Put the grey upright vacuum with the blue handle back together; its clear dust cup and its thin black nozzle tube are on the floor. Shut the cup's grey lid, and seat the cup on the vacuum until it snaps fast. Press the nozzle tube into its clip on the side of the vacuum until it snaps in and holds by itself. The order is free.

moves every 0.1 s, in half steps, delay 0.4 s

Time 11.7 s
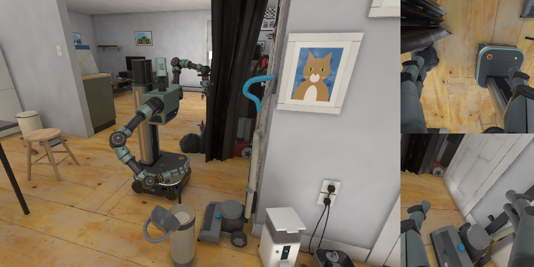C523 R469691528581503558549442435115t500434646i512565647m488565647e375630518 L510597698500600500473500404126t500575645i512426647m488426647e443529740

R454588527528550520500t500508499i500491499m500491499
R451588537529548522500t500507500i500489500m500489500
R449586544531544523500t500507500i500489500m500488500
R446586554531542523500t500506500i500488500m500488500
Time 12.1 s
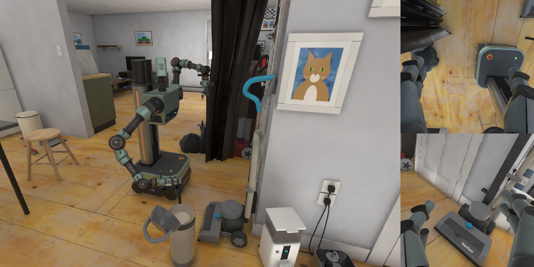C523 R463710529597505524524462411100t500441646i512557647m488557647e365642537 L510597698500600500473500404126t500575645i512426647m488426647e443529740

R450576557529538522500t500507500i500488500m500488500
R455562552526532519500t500507500i500489500m500490500
R468544541519522513500t500508500i500495500m500495500
R484524523511512507500t500508500i500496500m500496500
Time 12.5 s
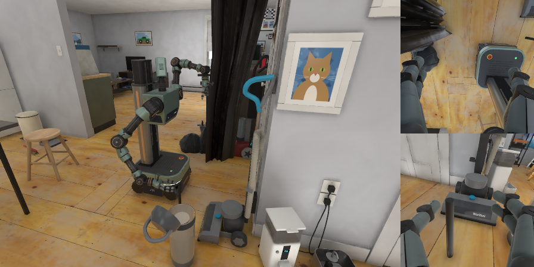C523 R452729537598519491494485401078t500449646i512545647m488545647e359650558 L510597698500600500473500404126t500575645i512426647m488426647e443529740

Rt500507500m500498500
Rt500514498i500487498m500487498
Rt500503500i500499500m500499500
Rt500513497i500492498m500491498
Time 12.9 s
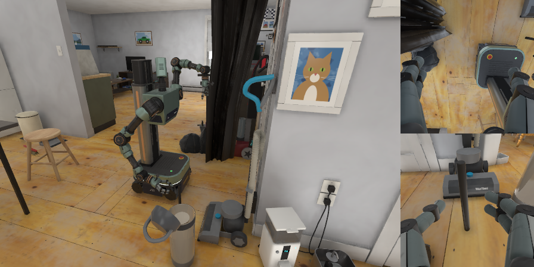C523 R443742547591533475473500404060t500458646i512535647m488535647e357652575 L510597699500600500473500404126t500575645i512426647m488426647e443529740

Rt500498501i500505501m500505501
R508500500
R521500499t500497501i500503501m500503501
R533502498499498502500t500499500m500501500
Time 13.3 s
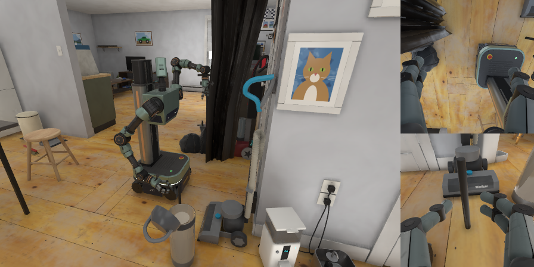C523 R443742547591534475473500404044t500468645i512529646m488529646e357652576 L510597699500600500473500404126t500575645i512426647m488426647e443529740

R542504497t500501500m500499500
R547508494t500505499i500496499m500496499
R546514491t500521494i500483496m500483496
R542514490t500504500i500495500m500495500
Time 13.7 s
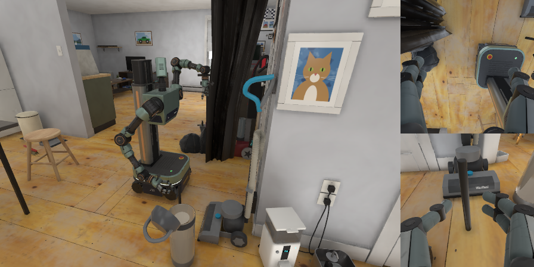C523 R446743547591534475473500404046t500468645i512531647m488531647e358652576 L510597699500600500473500404126t500575645i512426647m488426647e443529740

R536512489t500500501
R529510491t500508499i500493499m500492499
R520506495t500498501i500501500m500501500
R511504497t500511497i500490498m500491498
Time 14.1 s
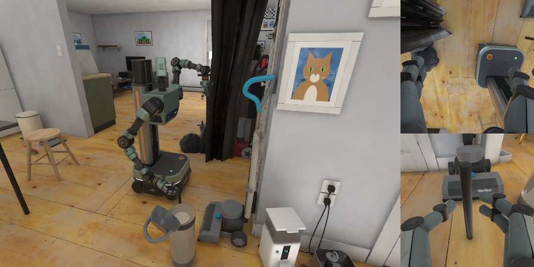C523 R456745546591534475474500404027t500479643i512523645m488523645e363657576 L510597699500600500473500404126t500575645i512426647m488426647e443529741

Rt500494502i500503501m500504501
hold
Rt500500502i500499501m500499501
Rt500503501i500497501m500497501
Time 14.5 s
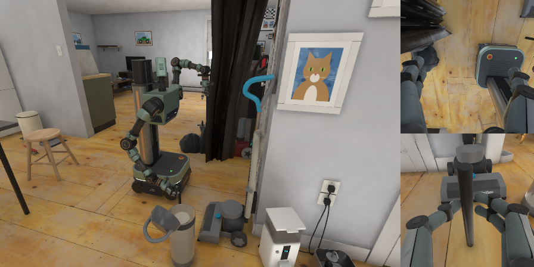C523 R462747544591535475474500404022t500480644i512520645m488520645e368660575 L510597699500600500473500404126t500575645i512426647m488426647e443529741

hold
Rt500505500i500496500m500496500
Rt500505500i500495500m500495500
Rt500505500i500495500m500495500
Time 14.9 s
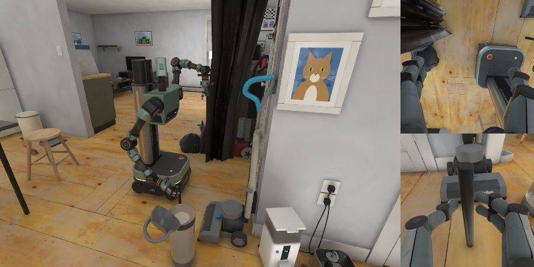C523 R462747544591535475474500404024t500479645i512520646m488520646e368661575 L510597699500600500473500404126t500575645i512426647m488426647e443529741

Rt500510496i500493497m500493497
Rt500527485i500479490m500479490
Rt500541470i500468481m500468481
Rt500542467i500465479m500465479
Rt500541468m500464479
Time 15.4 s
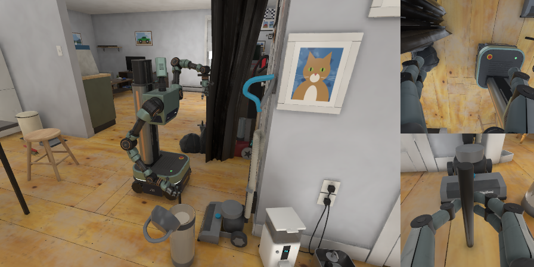C523 R462747544591535475474500404016t500483646i512516647m488516647e368661575 L510597699500600500473500404126t500575645i512426647m488426647e443529740

Rt500540470i500464479
Rt500539471
hold
hold
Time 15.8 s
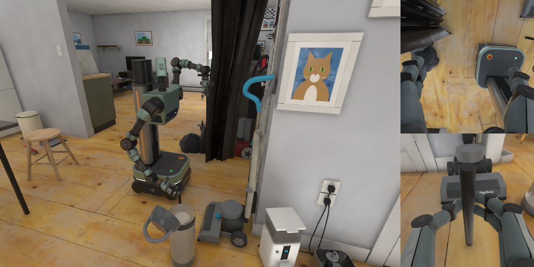C523 R462747544590535475474500404011t500486644i512515646m488515646e368661575 L510597699500600500473500404126t500575645i512426647m488426647e443529740

R502484501
R504466499
R509454496498504499500
R517450492498506499500
R526450488500508500500
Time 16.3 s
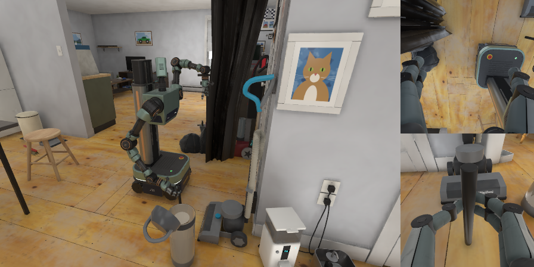C523 R462747544590535475474500404011t500487643i512515646m488516646e368661575 L510597699500600500473500404126t500575645i512426647m488426647e443529740

R531456485500510500500
R533462486500512500500
R531464485500510500500
R526468486500508500500
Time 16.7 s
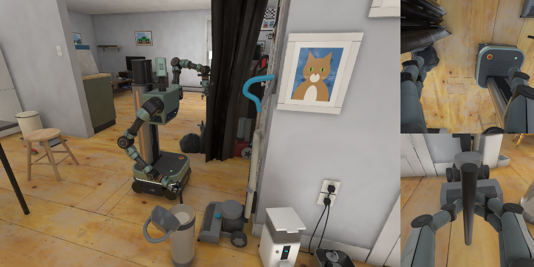C523 R465737543590535472471499404011t500487643i512515646m488516646e363657575 L510597699500600500473500404126t500575645i512426647m488426647e443529740

R523472490500508500500
R523476492500508500500t500538472i500463478m500463478
R521476491500508500500
R519476491500506500500
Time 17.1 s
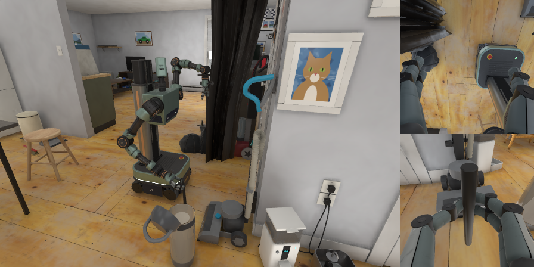C523 R472729539587535466464499407011t500487643i512515646m488516646e363656575 L510597699500600500473500404126t500575645i512426647m488426647e443529740

R519476491500506500500
R521476491500506500500
R521476489500508500500
R521474489498508499500
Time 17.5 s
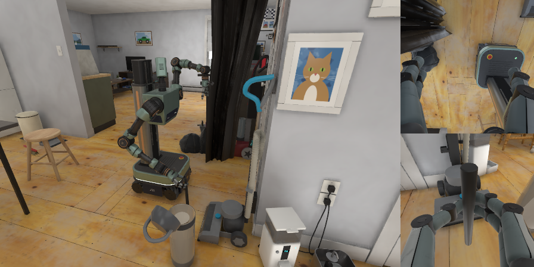C523 R476723537585535461458499409011t500487643i512515646m488516646e363657576 L510597699500600500473500404126t500575645i512426647m488426647e443529740

R521474489498508499500
R526470488500508500500
R531466485500510500500
R535462484500512500500
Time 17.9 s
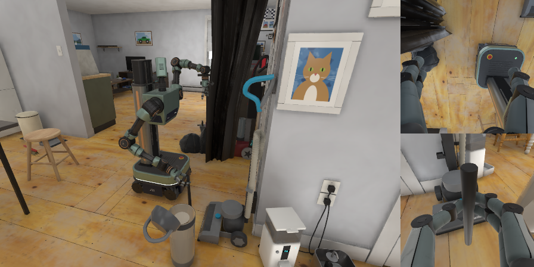C523 R481718535583535456454499411011t500487643i512515646m488516646e365658576 L510597699500600500473500404126t500575645i512426647m488426647e443529740

R540454482499512502500
R547444477499514502500
R556438475500518500500
R559436474500520500500
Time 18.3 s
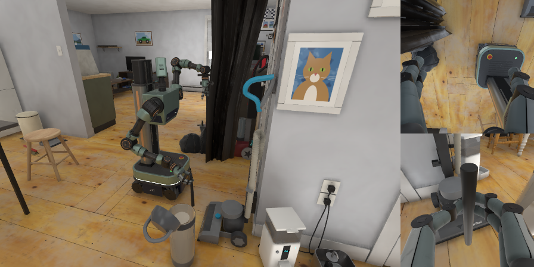C523 R487712532580535451448499415011t500487643i512515646m488516646e368661577 L510597699500600500473500404126t500575645i512426647m488426647e443529740

R561432473499520502500t500538473i500463477m500462477
R563430471499520502500
R563428471500520500500
R562428471500520500500
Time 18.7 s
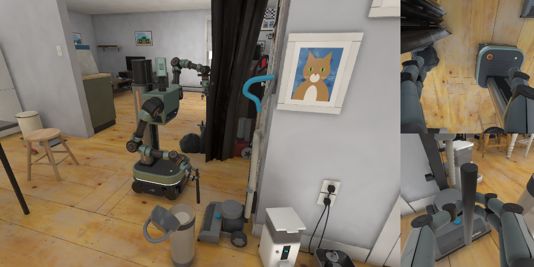C523 R498699527573535441438499422011t500487643i512515646m488516646e377666578 L510597699500600500473500404126t500575645i512426647m488426647e443529740

R561430471499520502500
R563428471499520502500
R561430473500520500500
R563430471500520500500
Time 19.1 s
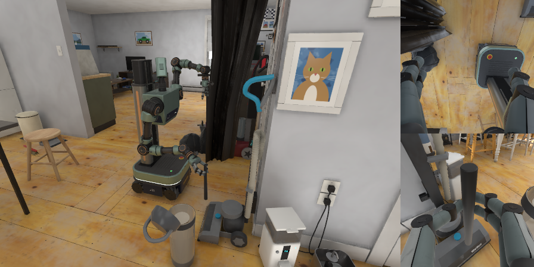C523 R512684520563536431427498432011t500487644i512515646m488516646e396673581 L510597699500600500473500404126t500575645i512426647m488426647e443529740

R564434476500518500500
R568448487500514500500
R575464499500508500500
R579486513500500500500
